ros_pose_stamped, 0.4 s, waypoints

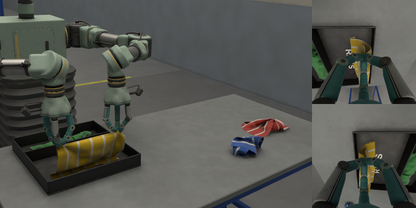R 600 -110 145, 8 -1 -100, -86 50 -8, 1, tips 0 -5 146, 7 8 146, -9 6 144. L 598 104 144, 8 -1 -100, 86 51 7, 2, tips 0 6 146, 6 -6 146, -10 -7 144. Base. Camera 1595 -488 655, -75 57 -34, 59 81 4
right_pose: {position: {x: 0.5996, y: -0.1098, z: 0.1455}, orientation: {x: -0.500, y: 0.865, z: -0.023, w: 0.035}}
right_gripper: {position: 0.0012}
right_thumb: {thumb_x: 0.0000, thumb_y: -0.0048, thumb_z: 0.1458}
right_index: {index_x: 0.0066, index_y: 0.0077, index_z: 0.1459}
right_middle: {middle_x: -0.0093, middle_y: 0.0055, middle_z: 0.1441}
left_pose: {position: {x: 0.5980, y: 0.1044, z: 0.1437}, orientation: {x: 0.497, y: 0.867, z: 0.018, w: 0.038}}
left_gripper: {position: 0.0018}
left_thumb: {thumb_x: 0.0000, thumb_y: 0.0063, thumb_z: 0.1460}
left_index: {index_x: 0.0061, index_y: -0.0062, index_z: 0.1463}
left_middle: {middle_x: -0.0097, middle_y: -0.0066, middle_z: 0.1439}
base: {forward: 0.0000, left: 0.0000, turn_left: 0.000}

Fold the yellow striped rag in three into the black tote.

right_pose: {position: {x: 0.5810, y: -0.1111, z: 0.1560}, orientation: {x: -0.503, y: 0.863, z: -0.017, w: 0.034}}
right_gripper: {position: 0.0253}
right_thumb: {thumb_x: 0.0000, thumb_y: 0.0190, thumb_z: 0.1297}
right_index: {index_x: -0.0213, index_y: -0.0123, index_z: 0.1206}
right_middle: {middle_x: 0.0162, middle_y: -0.0096, middle_z: 0.1236}
left_pose: {position: {x: 0.5788, y: 0.1047, z: 0.1543}, orientation: {x: 0.497, y: 0.867, z: 0.018, w: 0.030}}
left_gripper: {position: 0.0250}
left_thumb: {thumb_x: 0.0000, thumb_y: -0.0184, thumb_z: 0.1294}
left_index: {index_x: -0.0227, index_y: 0.0131, index_z: 0.1199}
left_middle: {middle_x: 0.0156, middle_y: 0.0087, middle_z: 0.1241}
base: {forward: 0.0000, left: -0.0001, turn_left: 0.000}
